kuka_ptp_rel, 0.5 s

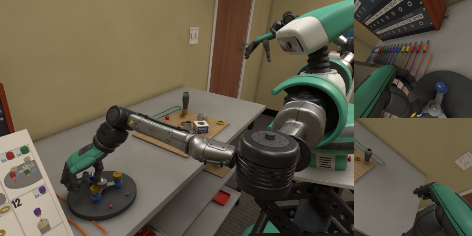R joints 62 118 -16 122 113 -74 21, 396 -376 300, 0 0 -100, 100 0 0, 96, tips 15 -12 123, 21 106 124, 4 106 125, -13 107 122, -28 104 102. L joints 99 94 -86 96 60 -66 58, 499 597 65, 1 0 -100, -67 -74 0, 25, tips 18 -29 124, 23 -69 125, 6 -69 125, -10 -40 66, -22 -39 60. Torso joints 159. Base. Camera 21 890 496, 51 -76 -40, -82 -57 4

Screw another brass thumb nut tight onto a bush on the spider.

R: PTP_REL {A1 0.01, A2 0.04, A3 0.11, A4 0.08, A5 0.03, A6 -0.04, A7 0.08}
L: PTP_REL {A1 -0.24, A2 1.49, A3 0.22, A4 1.61, A5 0.05, A6 0.08, A7 0.21}
L: GRIP(35.1)
L: SET_thumb({thumb_x -3.9, thumb_y 4.6, thumb_z 0.1})
